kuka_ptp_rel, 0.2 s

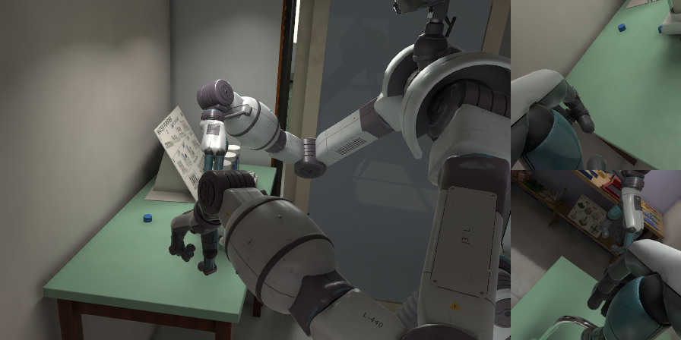R joints 61 28 -30 110 82 -97 -40, 596 -54 214, -1 5 -100, -13 99 5, 25, tips 22 36 153, 30 81 154, 6 81 154. L joints 36 60 -24 129 55 -67 15, 562 251 134, 0 0 -100, -85 53 0, 18, tips 24 -31 133, 25 -86 136, 9 -54 93. Torso joints 496. Base. Camera 315 1028 663, 15 -93 -34, -98 -18 6

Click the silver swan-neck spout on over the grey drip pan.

R: PTP_REL {A1 -0.62, A2 0.05, A3 -0.32, A4 -0.22, A5 -0.53, A6 0.58, A7 -0.65}
R: GRIP(16.8)
R: SET_thumb({thumb_x 0.0, thumb_y 1.5, thumb_z 0.0})
R: SET_index({index_x 0.0, index_y -1.5, index_z 0.0})
R: SET_middle({middle_x 0.0, middle_y -1.5, middle_z 0.0})
L: PTP_REL {A1 -0.10, A2 0.09, A3 0.07, A4 0.01, A5 0.06, A6 0.11, A7 -0.02}
L: GRIP(18.3)
